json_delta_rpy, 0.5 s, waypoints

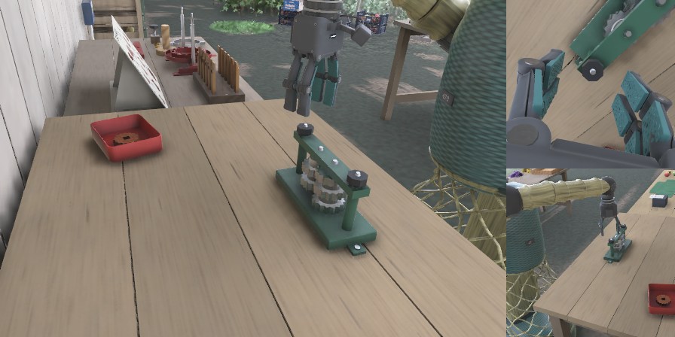R 597 238 174, 0 0 -100, 73 68 0, 67. Base. Camera 742 909 418, -6 -86 -50, -100 4 4

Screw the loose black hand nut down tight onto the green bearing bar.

{"arm": {"position": {"x": -52.1, "y": -14.3, "z": 83.6}, "rotation": {"roll": -0.1, "pitch": 0.2, "yaw": 19.5}, "grip": 0.71}, "base": {"forward": 0.2, "left": 0.0, "turn_left": 0.0}}
